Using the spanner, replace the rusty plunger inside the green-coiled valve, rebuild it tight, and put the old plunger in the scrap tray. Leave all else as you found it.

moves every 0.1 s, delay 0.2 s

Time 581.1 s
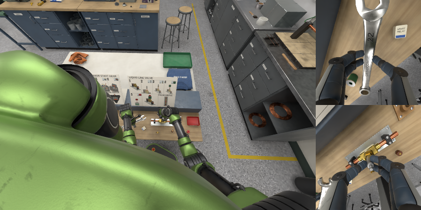C564 R510723327501600500589499454005t500490644i512512646m488511646e547648238 L443732320492599514542516411017t500517645i512483646m488483646e462649248 E529563

hold
hold
hold
hold
R501492499
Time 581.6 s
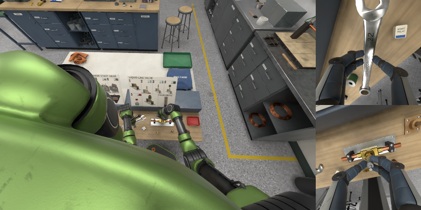C564 R509722327500600500598500480005t500490644i512512646m488511646e547646242 L443732320492599514542516411017t500517645i512483646m488483646e462649248 E529563

R501486499
R501479498
R501476497
R503476491
R508479482
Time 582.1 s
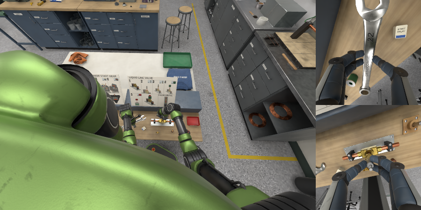C564 R510719327500600500598500479005t500490644i512512646m488511646e547647241 L443732320492599514542516411017t500517645i512483646m488483646e462649248 E529563

R515490467
R522503455
R523521450
R521535454
R513549468
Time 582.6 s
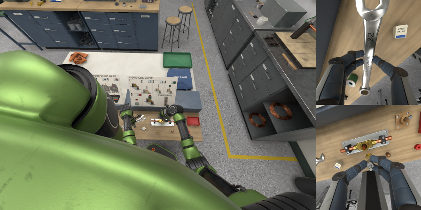C564 R514713318500600500598500479005t500490644i512512646m488511646e550649230 L443732320492599514542516411017t500517645i512483646m488483646e462649248 E529563

R506557483
R501554493
R500544498
R500531499i500489495m500491497
R500521498
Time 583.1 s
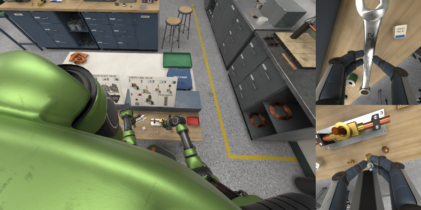C564 R519732307500600500598500479005t500490644i512512646m488511646e552651222 L443732320492599514542516411017t500517645i512483646m488483646e462649248 E529563

R500513498
R500507498
R500504499
hold
R500501500t500509496
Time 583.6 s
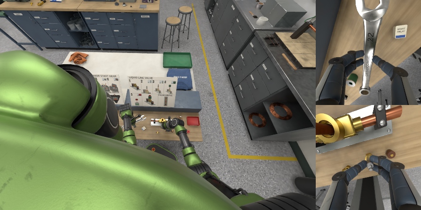C564 R519742306500600500598500479005t500490644i512512646m488511646e551650226 L443732320492599514542516411017t500517645i512483646m488483646e462649248 E529563

hold
Rm500492496
hold
hold
Rt500505498i500495498m500496499
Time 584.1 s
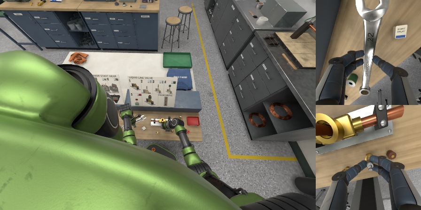C564 R519742307500600500598500479005t500489644i512511646m488511646e551650226 L443732320492599514542516411017t500517645i512483646m488483646e462649248 E529563

Rt500501500i500500501m500500501
Rt500499500i500502500m500501500
Rt500497500i500503500m500502500
Rt500496499i500503499m500504499
Rt500492500i500507500m500508500
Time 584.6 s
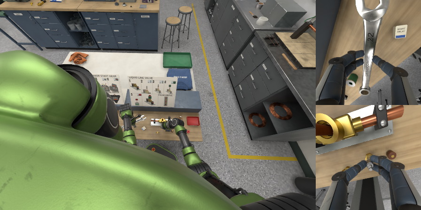C564 R519742307500600500598500479008t500488645i512513647m488512646e551650226 L443732320492599514542516411017t500517645i512483646m488483646e462649248 E529563

Rt500492501m500508500
Rm500505501
hold
Ri500501500
R500492498
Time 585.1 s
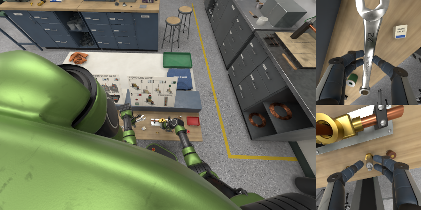C564 R519742307500600500598500479024t500479645i512520647m488520646e551650226 L443732320492599514542516411017t500517645i512483646m488483646e462649248 E529563

R500478498
R500463500
R498452503500501500500
R494451513500505500500
R487458528500511500500
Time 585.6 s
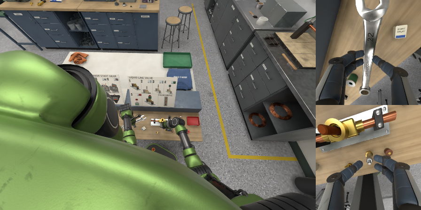C564 R519735307500600500598500479025t500478645i512521647m488521647e552650223 L443732320492599514542516411017t500517645i512483646m488483646e462649248 E529563

R482471540500515500500
R480484545500517500500
R482493540500515500500
R486497530500511500500
R491500519501507500500
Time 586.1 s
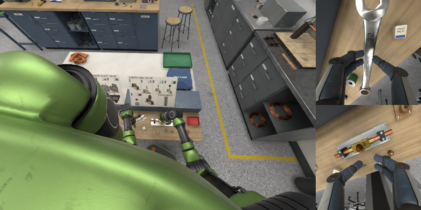C564 R513721320500600500593500463025t500478645i512521647m488521647e550650230 L443732320492599514542516411017t500517645i512483646m488483646e462649248 E529563

R495501510501505500500
R498501505
hold
R500500500
hold
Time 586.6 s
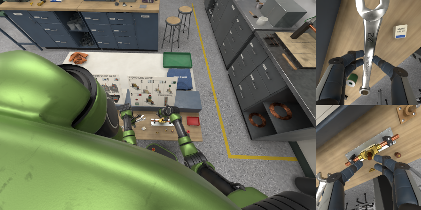C564 R510721327500600500589500454025t500478645i512521647m488521647e547648237 L443732320492599514542516411017t500517645i512483646m488483646e462649248 E529563

hold
R500506499500500501500
R500512499
R500517499
R500518499
R500516499
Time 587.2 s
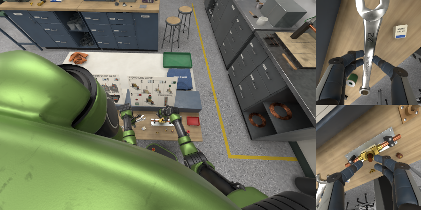C564 R509724328500600500589500454025t500478645i512521647m488521647e547647238 L443732320492599514542516411017t500517645i512483646m488483646e462649248 E529563

R501513499
hold
hold
hold
Rt500504500i500496500m500496500
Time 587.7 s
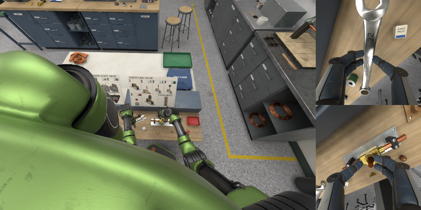C564 R510730328500600500589500454025t500478645i512521647m488521647e547647240 L443732320492599514542516411017t500517645i512483646m488483646e462649248 E529563

Rt500505500i500495500m500495500
Rt500505500i500495500m500495500
Rt500505500i500495500m500495500
Rt500505500i500495500m500495500
R500500498t500505500i500495500m500495500
Rt500505500i500495500m500494500
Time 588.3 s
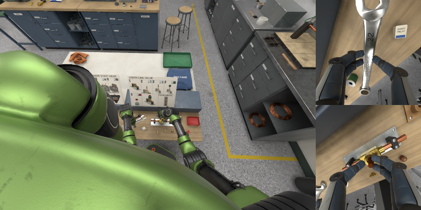C564 R510730328500600500589500454013t500484645i512515647m488515647e547647240 L443732320492599514542516411017t500517645i512483646m488483646e462649248 E529563

Rt500505500i500495500m500494500
Rt500505500i500495500m500494500
Rt500500499i500497500m500499500
Rt500503498i500497498m500497498
Rt500504498i500497498m500496498
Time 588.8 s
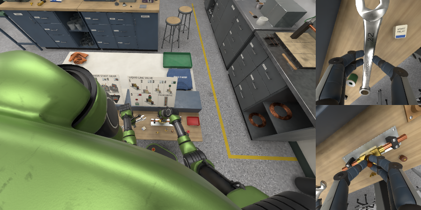C564 R509730328500600500589500454002t500490646i512509647m488509648e547647240 L443732320492599514542516411017t500517645i512483646m488483646e462649248 E529563

Rt500505498
Rt500504499m500497499
hold
hold
R500492499
R500485499
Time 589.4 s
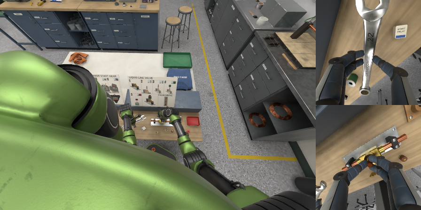C564 R509730327500600500589500454001t500491645i512509647m488508647e547647240 L443732320492599514542516411017t500517645i512483646m488483646e462649248 E529563

R501477499
R505475498501499499500
R520479498505498498500
R536486497511497496500
R551495495515496495500
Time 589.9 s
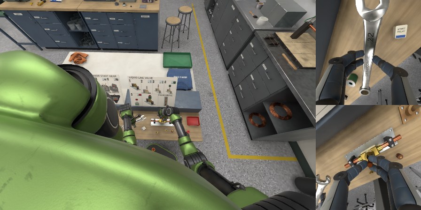C564 R510723328500600501589500455001t500491645i512509647m488508647e547647238 L443732320492599514542516411017t500517645i512483646m488483646e462649248 E529563

R560501495518496494500
R564505495519495493500
R565507495519495492500
R565507495520495492500 Lt500473487i500524489
R565507495520495492500
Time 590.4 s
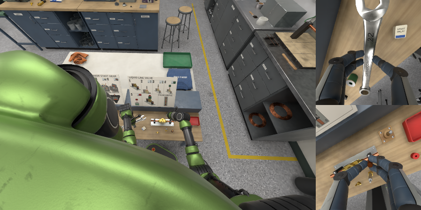C564 R532722327507597524592503460001t500491645i512509647m488508647e552650224 L443732320492599514542516411017t500517645i512483646m488483646e462649248 E529563

R565508495520495493500i500497499
R565508495520495493500m500497499
R565508495520496492500
R564508495520496492500
R562511495520495492500
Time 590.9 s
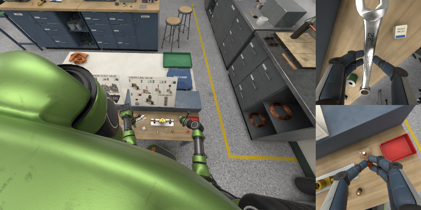C564 R560725326513586550595505469001t500491645i512509647m488508647e553651213 L443732320492599514542516411017t500517645i512483646m488484646e462649248 E529563

R559515496520495492500
R547521497519495492500
R534524498516496493500
R519523498512497495500
R510518498509499496500
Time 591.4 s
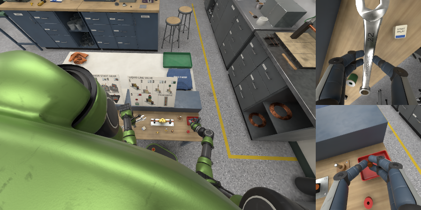C564 R584731325516567573597503477001t500491645i512509647m488508647e554651215 L443732320492599514542516411017t500517645i512483646m488484646e462649248 E529563

R504513498
R501509498503500498500
hold
hold
hold
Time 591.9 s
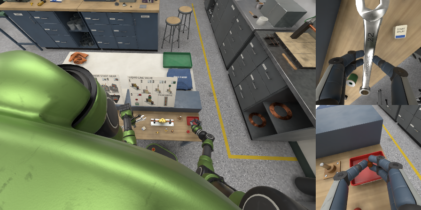C564 R588738325517558580598501478001t500491645i512509647m488508647e558650221 L443732320492599514542516411017t500517645i512483646m488484646e462649248 E529563

hold
R500506499
R500512500
R501518500
R501519501
R500517500
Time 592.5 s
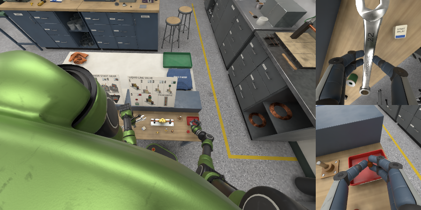C564 R588741325518558580598500478001t500491645i512509647m488508647e560650223 L443732320492599514542516411017t500517645i512483646m488484646e462649248 E529563

R500513500
R500507499
hold
hold
hold
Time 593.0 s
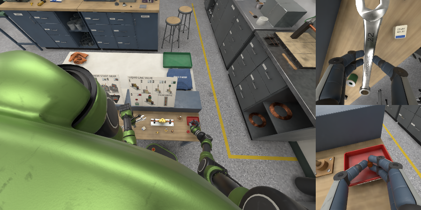C564 R588747326517558580598500479001t500491645i512509647m488508647e564649231 L443732320492599514542516411017t500517645i512483646m488484646e462649248 E529563

R500500499m500498499
Rt500500499i500500499m500501499
Rt500493500i500506500m500507500
Rt500489500i500510500m500511500
Rt500489500i500511500m500512500
Rt500493500i500507500m500510500
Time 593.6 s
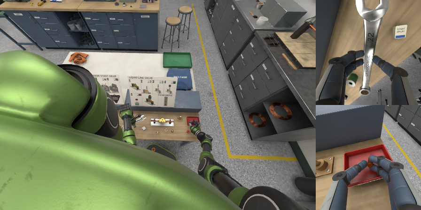C564 R588747326517558580598500478007t500488645i512512646m488511646e565649231 L443732320492599514542516411017t500517645i512483646m488484646e462649248 E529563

Rm500505500
Rm500503500
R500497499
R500486499m500501500
R499473500
